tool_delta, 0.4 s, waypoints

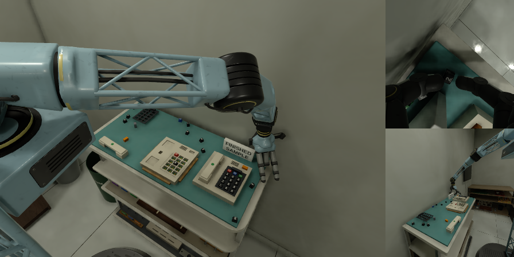R 359 867 728, 14 99 -4, 10 -5 -99, 17, tips 0 -21 158, 30 125 157, 0 19 160, -30 125 157. Base. Camera 896, 2 68 74, 100 -3 0

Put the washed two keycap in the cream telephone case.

R500500500500500500485t500505500i500499500m500490500r500500500 B500500500
